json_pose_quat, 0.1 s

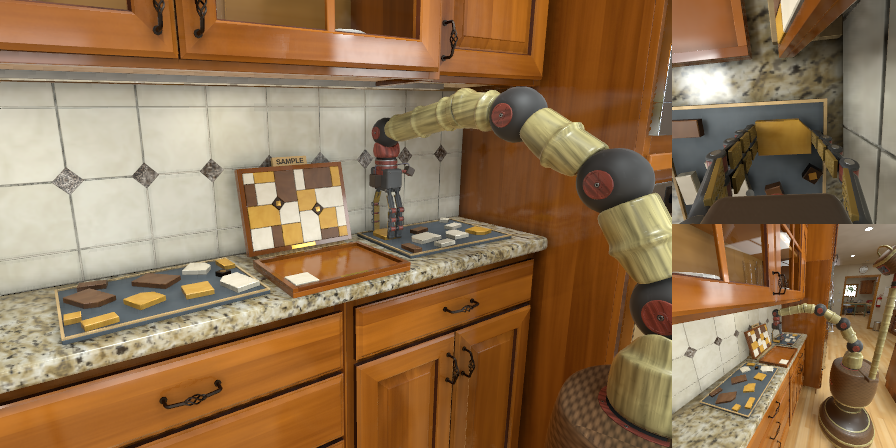R 732 -220 31, 1 0 -100, 92 -38 0, 82. Base. Camera 39 847 351, 62 -75 -23, -77 -63 -2
{"arm": {"position": [0.732, -0.220, 0.031], "rotation": [0.001, 0.832, 0.555, 0.003], "gripper": 0.082}, "base": [0.000, 0.000, 0.000]}

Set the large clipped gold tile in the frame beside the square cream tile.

{"arm": {"position": [0.732, -0.220, 0.037], "gripper": 0.078}}
